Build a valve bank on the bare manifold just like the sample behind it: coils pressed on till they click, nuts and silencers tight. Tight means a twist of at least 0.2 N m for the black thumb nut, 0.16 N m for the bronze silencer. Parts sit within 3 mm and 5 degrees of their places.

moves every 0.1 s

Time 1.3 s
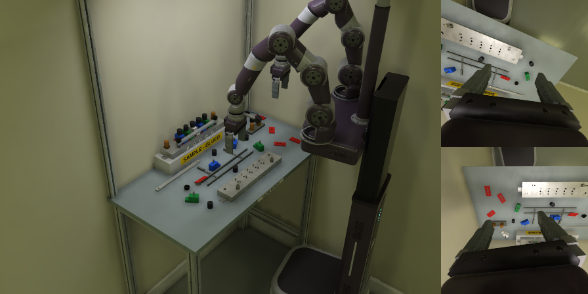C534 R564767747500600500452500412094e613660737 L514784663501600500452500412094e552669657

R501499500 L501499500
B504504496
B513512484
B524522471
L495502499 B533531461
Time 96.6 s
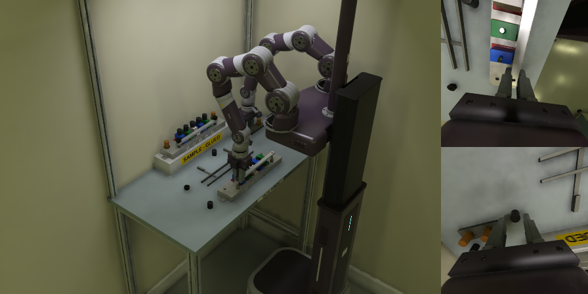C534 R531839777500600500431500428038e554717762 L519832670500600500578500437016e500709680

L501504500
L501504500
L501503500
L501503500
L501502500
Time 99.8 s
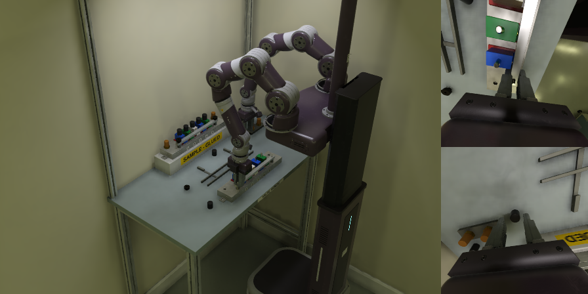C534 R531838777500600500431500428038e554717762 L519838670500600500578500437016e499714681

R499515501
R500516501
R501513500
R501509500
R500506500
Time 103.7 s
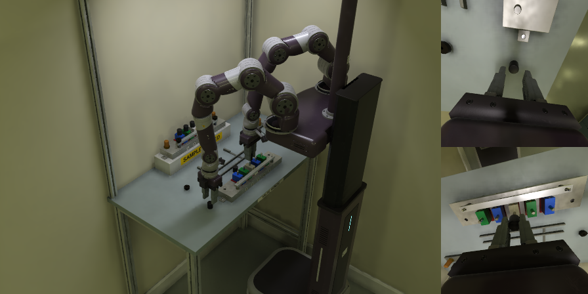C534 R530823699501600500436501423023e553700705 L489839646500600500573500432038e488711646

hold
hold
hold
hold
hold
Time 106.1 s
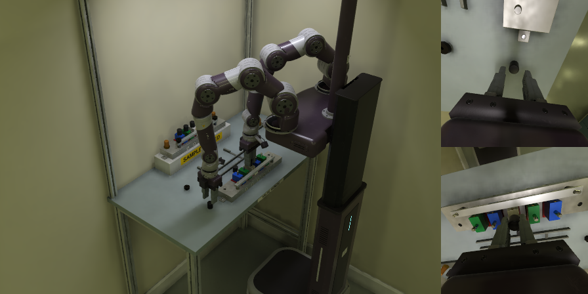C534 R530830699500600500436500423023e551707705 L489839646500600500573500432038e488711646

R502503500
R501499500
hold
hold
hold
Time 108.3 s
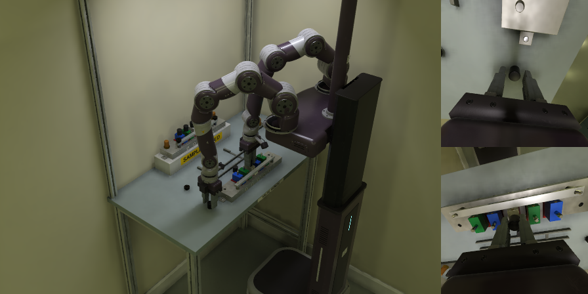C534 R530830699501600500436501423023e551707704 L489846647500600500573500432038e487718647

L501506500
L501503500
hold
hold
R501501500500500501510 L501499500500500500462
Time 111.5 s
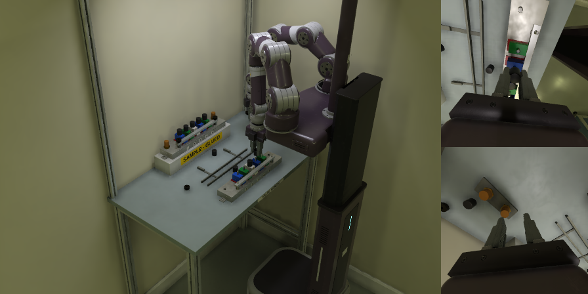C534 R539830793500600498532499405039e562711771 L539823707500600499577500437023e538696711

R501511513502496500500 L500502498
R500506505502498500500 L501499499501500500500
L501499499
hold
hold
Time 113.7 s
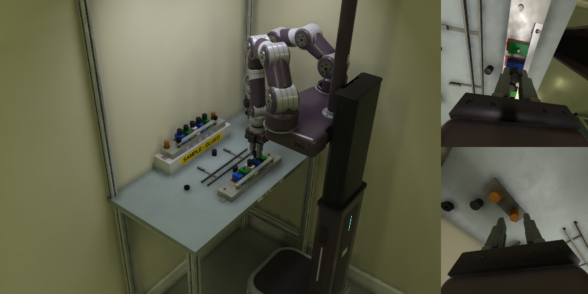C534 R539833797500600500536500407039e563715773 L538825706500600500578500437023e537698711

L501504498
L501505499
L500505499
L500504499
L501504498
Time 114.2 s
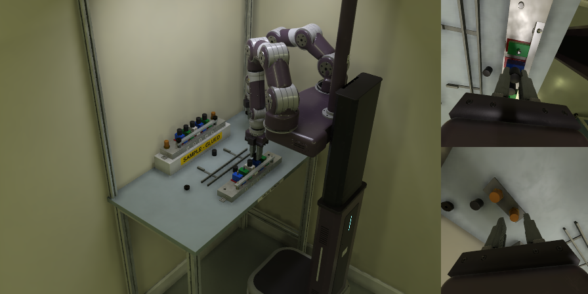C534 R539833797500600500536500407039e563715773 L538828706500600500578500437023e536701712

L501505499
L500505499
L500505499
L500505499
L500499499
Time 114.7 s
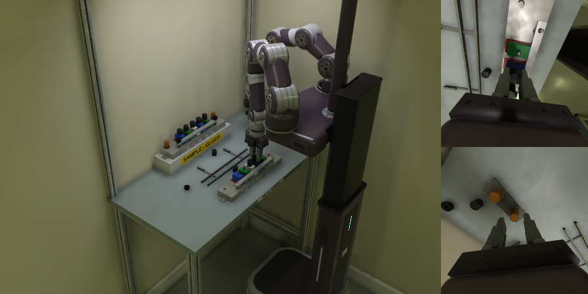C534 R539833797500600500536500407039e563715773 L538830706500600500578500437023e536704713

hold
hold
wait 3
L501502499
L501504499
L501505499
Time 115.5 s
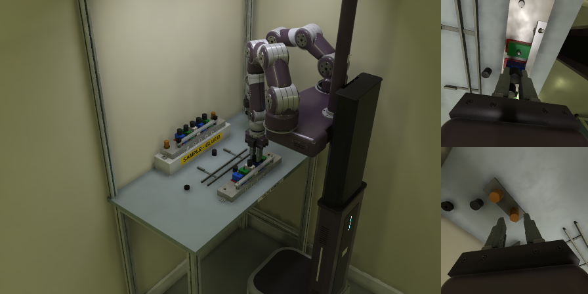C534 R539833797500600500536500407039e563715773 L538831706500600500578501437023e536704713

L500507499
hold
hold
L500504499
L500501499
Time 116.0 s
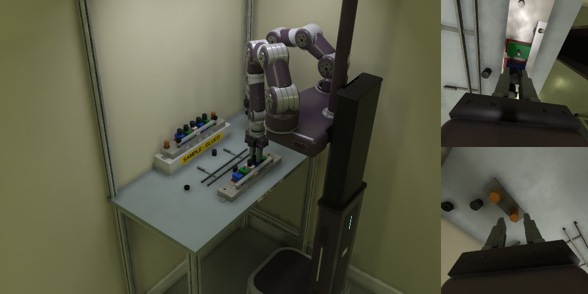C534 R539833797500600500536500407039e563715773 L538831706500600500578500437023e536704713

hold
hold
hold
R500505499
R500512499
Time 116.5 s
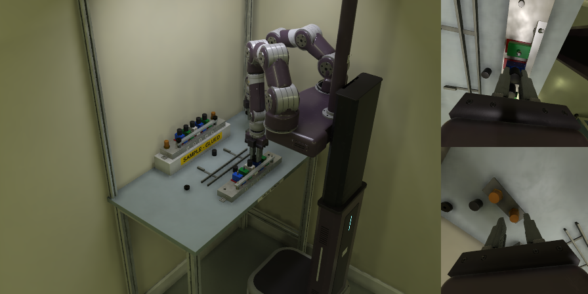C534 R539835797500600500536500407039e562716773 L538831706500600500578500437023e536704713

R499516500
R499518500
R500516499
R501513499
R501510499
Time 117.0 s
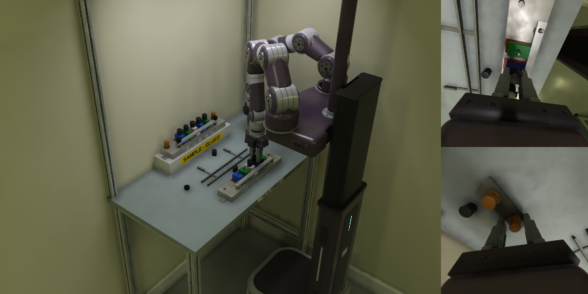C534 R539844797501600500536500407039e562725774 L538831706500600500578500437023e536704713

R500506499
R500502499
hold
hold
R500499499500501500461 L501501499500500500510
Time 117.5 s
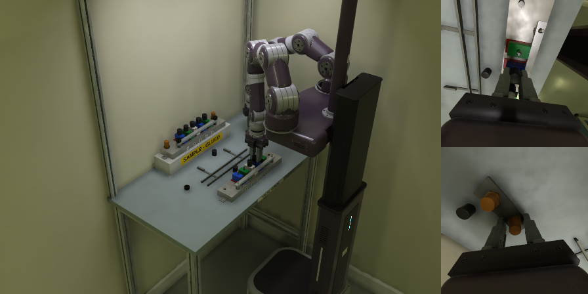C534 R539845797500600500535500406038e562726774 L538831706500600500578500437025e536704713

hold
hold
hold
L500499498
hold
hold
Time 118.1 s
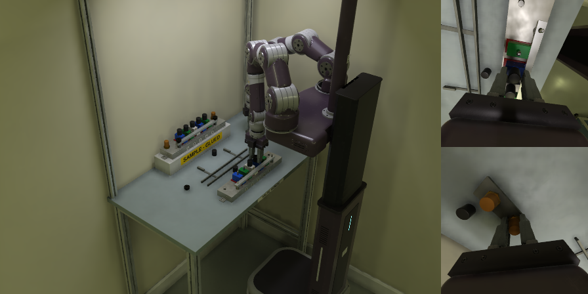C534 R539846797500600500535500406024e562726774 L538831706500600500578500437033e536704713

hold
R500494499 L500492499
R501488497500498500500 L498483501500503500500
R503483491500492500500 L489477508500513500500
R505481482500484500500 L478477516500525500500
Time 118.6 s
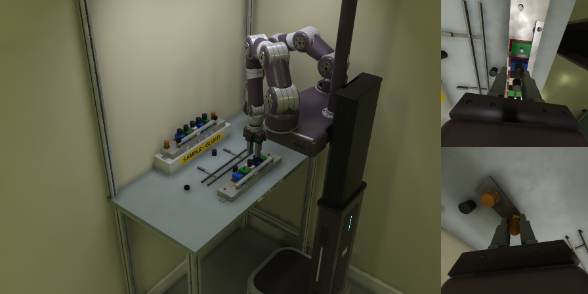C534 R539840795500600500543500410024e562722773 L535824709500600500568500427033e535698711

R507482468500473500500 L465490525500536501500
R510486457500463500500 L457506532500543501506
R512490454499458500500 L456513533499546501500
R512492454499456499500 L457515531500545501500e475521506
R513494455499454499500 L457515533500545500500e477525504
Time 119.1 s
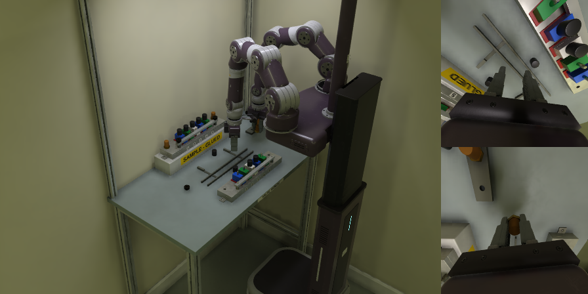C534 R544834772500600501593500463024e559710762 L512828726501600500492500400039e522701711

R513496455499454500500 L456516533500546501500e479528504
R513497454499453500500e495497487 L459517530501542501500e482532503
R512497453499453500500 L464518527501535501500
R512497451500454500500 L474517520501524501500
R515499450500456500500 L486514511501514501500
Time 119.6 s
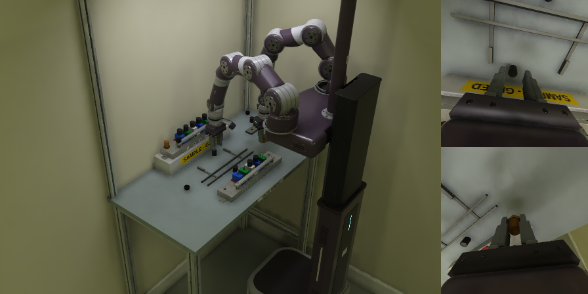C534 R550833746500600500587500549024e558706745 L493838740501600500434501425039e512717713

R516503455500462500500 L496508504
R513506464500471500500 L500503501500502501500
R508510479500483500500 L500500500500500501500
R503512492499493500500
R500508499 L501500500
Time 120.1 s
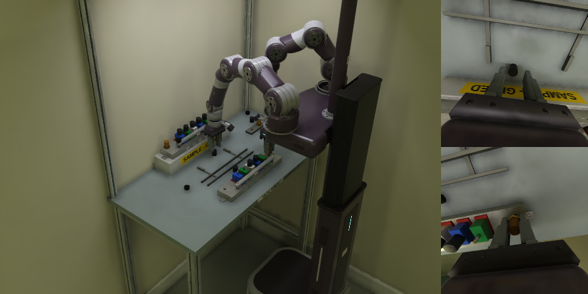C534 R554837732500600500563500578024e557710731 L492839741500600500432500427039e512720713

R500502500500500500500
hold
hold
hold
hold
hold
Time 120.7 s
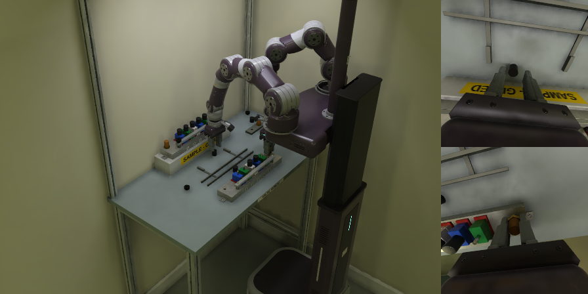C534 R554837732501600500563500577024e557710731 L492839741500600500432500427039e512720713

R501499501
hold
hold
hold
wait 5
R500500499
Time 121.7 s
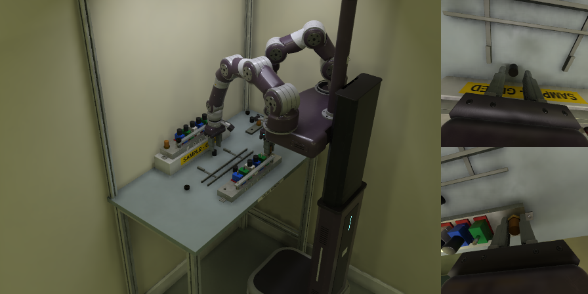C534 R554837733501600500563500577024e557710732 L492839741500600500432500427039e512720713

R501502499
R501504500
R500505500
R500505500
R501505499
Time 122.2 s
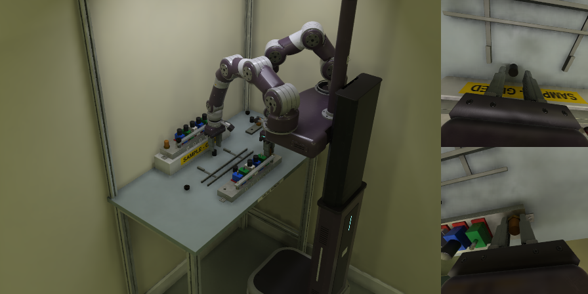C534 R554840733501600500563499577024e556713732 L492839741500600500432500427039e512720713

R501503499
R501499499500500500500
R500499499
hold
hold
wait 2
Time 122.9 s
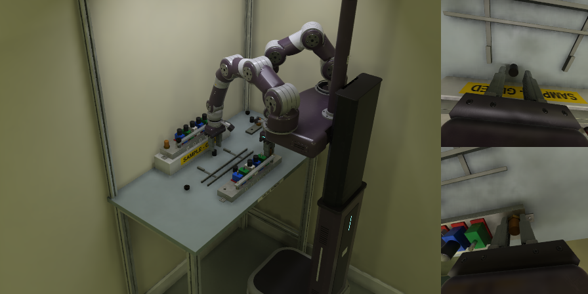C534 R554841733501600500563499577024e556713732 L493839741500600500432500427039e512720713

R500499500500500501500 L501507500
L502515500
L501515500
L501513500
L501510499
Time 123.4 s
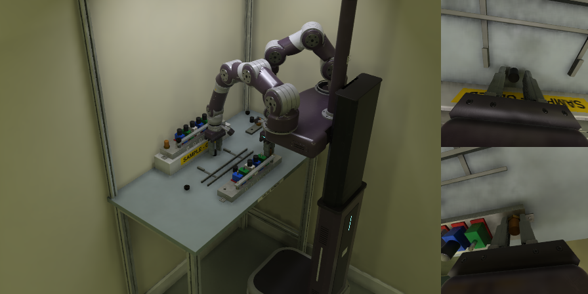C534 R554841733501600500563500577024e556713732 L493846741500600500432500427039e512727713

L501506499
L500502500
hold
hold
R500499499500500501510 L501499499500500500462
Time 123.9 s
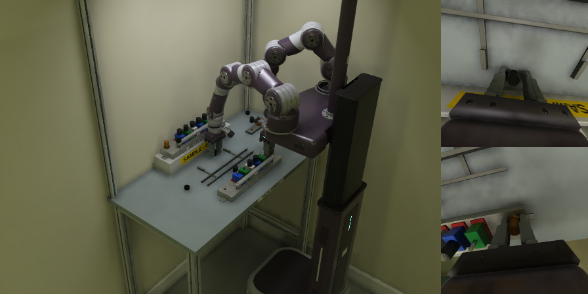C534 R554841733501600500563500577024e556713732 L493848741500600500432500427039e512729713

R500499499500500501509
R501499499500500500500
hold
R501500500 L501499500
hold
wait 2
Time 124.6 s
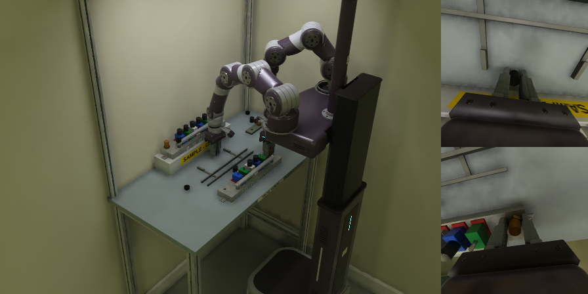C534 R554841733501600500563500577033e556713732 L493848741500600500432500427023e512729713

hold
R501499499
R502499499 L501499499
hold
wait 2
R500492499 L503492498
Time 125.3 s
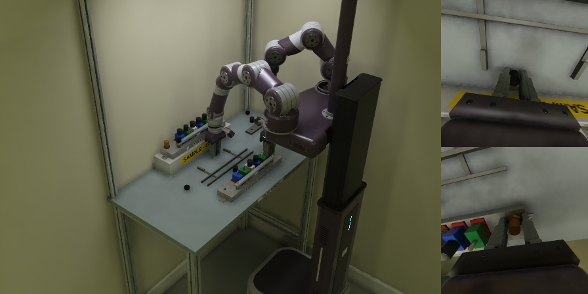C534 R554840733501600500563500577033e556713732 L493847741500600500432500427023e512729713

R500482500500501500500 L505484494
R501472506500504500500 L511478483
R500466514500509500500 L519475471500499500500
R498473528500513500500 L524475464500498500500
R497485541500516500506 L526477460499498500500
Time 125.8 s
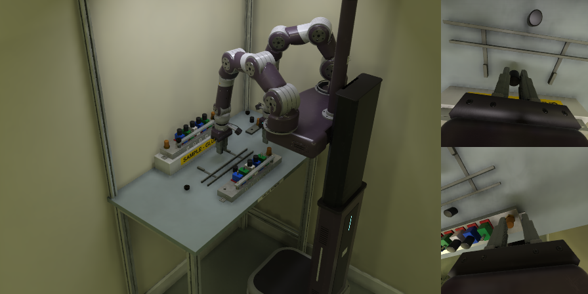C534 R553826742500600500575500567035e560700737 L502835727499600501433500426023e514713710

R497495547500518499500 L527479458499498499500
R496500546500519500500 L527480458499498499500
R495502544500519500500 L527481457499498499500
R496502542501518500500 L528482455499498499500
R498502542501518500500 L529484455
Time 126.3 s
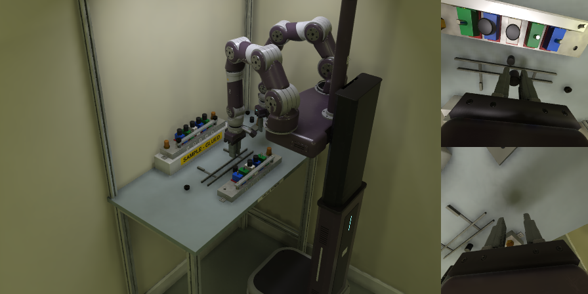C534 R552827767500600499593500537039e564701756 L516824704500600501436500423023e517698703

R498502542501519500500 L528486456499498500500
R497502543501519500500 L525490461
R496502544501518500500 L520496469
R496503546501518500500 L511504482
R496503547501518500500 L504509493
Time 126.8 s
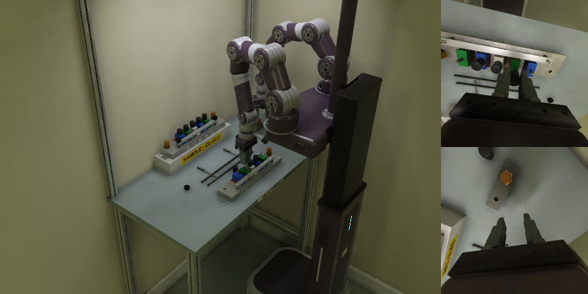C534 R550828791500600499600500503039e569706770 L526823688500600500437500422023e519696698

R496505547501517500500 L502507498
R497507543501515500500e495512531 Le503501494
R499509530501511500500e491509528 Le504499493
R500510517501506500500
R500506507
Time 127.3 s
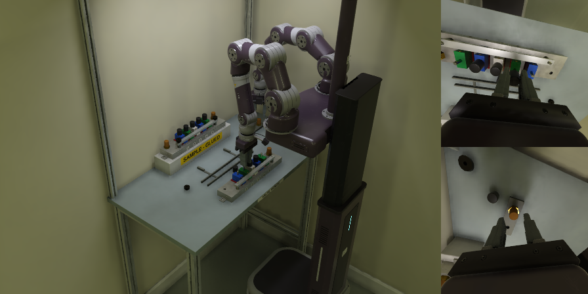C534 R549833809500600499598500483039e568713782 L527824689500600500437500422023e520698697

R501501501502501500500
R501499499
hold
R500499499500500500500
hold
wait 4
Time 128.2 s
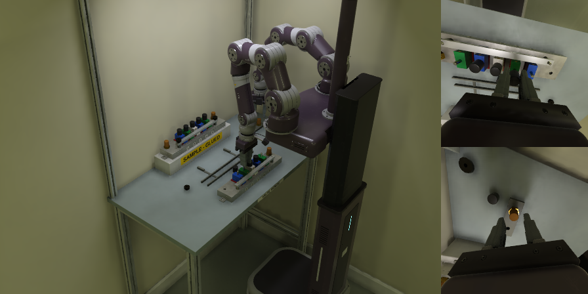C534 R549833808500600500598500482039e568714782 L527824688500600500437500422023e520697697

hold
L500500499
L499501499
L499502498
L499502499
L500503499
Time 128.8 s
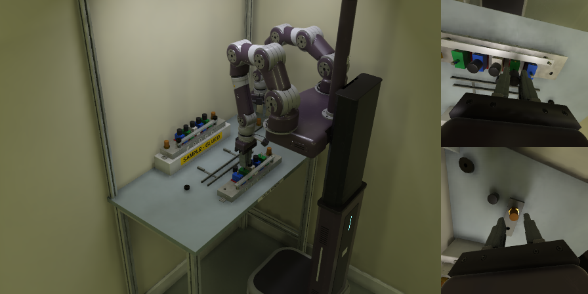C534 R549833808500600500598500482039e568714782 L526825688500600500437500422023e519699697

L500504499
L500504499
L501505499
L501505499501499500500
L500505499
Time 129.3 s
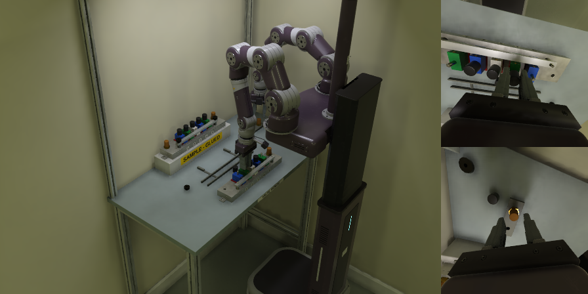C534 R549833809500600500598500482039e568714782 L526828688500600500438500422023e518702698

L500504499500500500500
L501504499
L501505499
L500505499
L500504499
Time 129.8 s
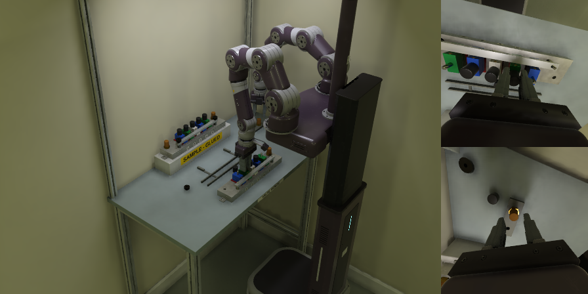C534 R549833809500600500598500482039e568714782 L526830688500600500437500422023e517704698

L500499499
hold
hold
hold
hold
hold
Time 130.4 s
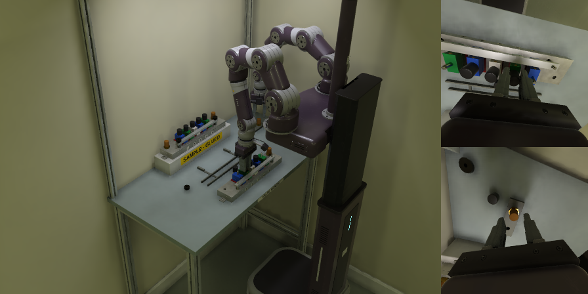C534 R549833809500600500598500482039e568714782 L526830688500600500437500422023e517705698

R500505499
R500512499500499500500
R500516500
R500518500500499500500
R501517499
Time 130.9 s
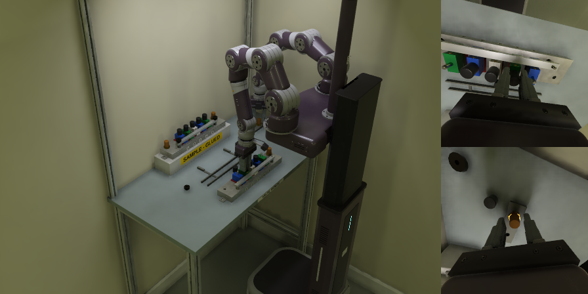C534 R548841809501600499599499483039e568721783 L526830688500600500437500422023e517704698

R501513498
R500509499
R500506499
R501503499
hold
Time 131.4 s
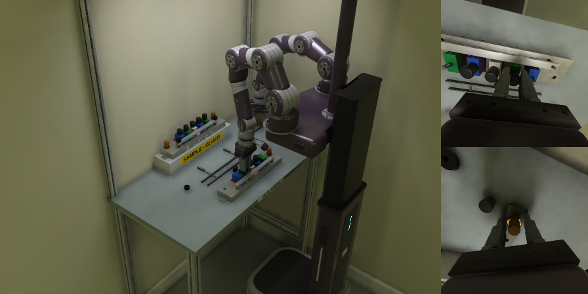C534 R549846809501600500599499484039e567726783 L526830688500600500437500422023e517704698

hold
R500499499501500500461 L501499499500500500510
L501499499500500500509
hold
L500500499
hold
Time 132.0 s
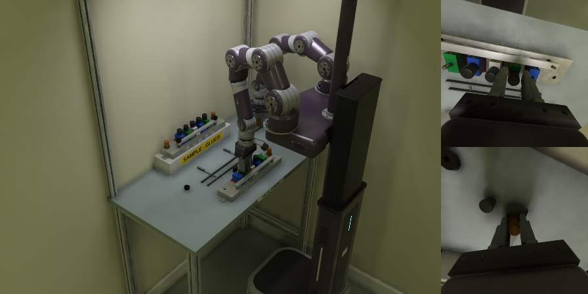C534 R548846809501600500599499484024e567726783 L526830688500600500437500422032e517704698

hold
hold
R500493499 L501491499
R500486498499500501500 L500482497
R500479495 L494475490
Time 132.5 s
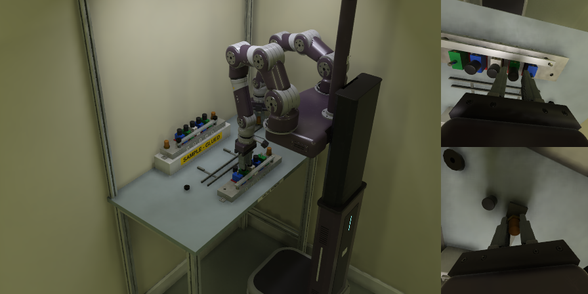C534 R548842808500600500599500484024e567723783 L525825687500600500437500422032e518700697

R498474490500501500500 L487472481500501500500
R493474476500503499500 L479482469
R488477461500504499500 L472496459499501500506
R484485452500504500500 L468502454499501501500
R483492448499504500500 L468503454499501501500
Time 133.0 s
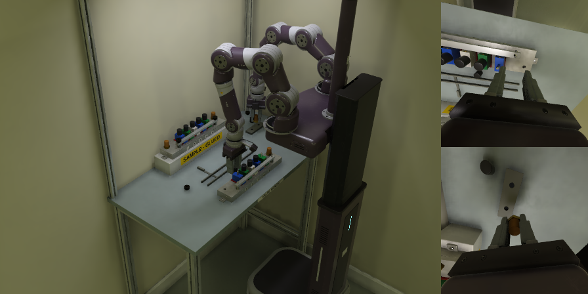C534 R542831791500600501597500477024e562709774 L512820669500600501436501423038e504693675

R484496448499505500500 L469504454
R485496448499505500500 L470503455499502501500
R486496448499505500500 L471503456
R485496448499506500500 L470503456498501501500
R484497448499506500500 L470503456498501500500
